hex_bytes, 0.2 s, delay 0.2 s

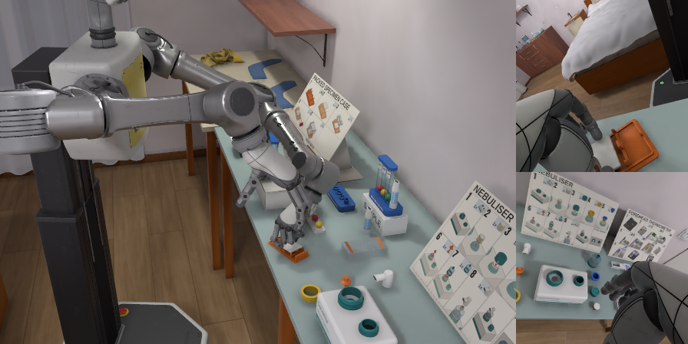R 26 582 906, -17 98 5, 94 17 -29, 104, tips 9 -10 133, 25 112 135, 6 113 135, -11 113 131. L 89 946 1286, 0 100 0, 77 0 63, 22, tips 15 -24 123, 18 -76 124, 7 -48 69, -11 -46 62. Base. Camera 965, 0 48 88, 100 0 0

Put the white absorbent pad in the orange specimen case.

8017F97FD8008008000008008008008008008008008008008008008007F5801812800800800EF0800800800800800800800800800800800800800800800
